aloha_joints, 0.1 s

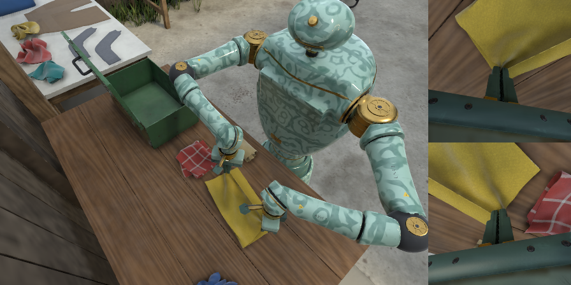R joints 102 15 -103 106 -122 93 25, 422 -11 55, 0 0 -100, 62 -78 1, 2. L joints 94 52 -95 116 112 -100 45, 451 227 49, -1 1 -100, -78 -63 0, 3. Torso joints 253. Base. Camera 737 328 863, -36 -47 -81, -78 62 -2
[1.636, 0.908, -1.650, 2.024, 1.953, -1.750, 0.779, 0.02, 1.772, 0.255, -1.790, 1.849, -2.122, 1.630, 0.439, 0.02, 0.253, 0.000, 0.000, 0.000]

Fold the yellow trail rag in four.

[1.601, 0.917, -1.658, 2.047, 1.904, -1.725, 0.779, 0.04, 1.738, 0.251, -1.808, 1.872, -2.160, 1.612, 0.492, 0.00, 0.253, 0.000, 0.000, 0.000]
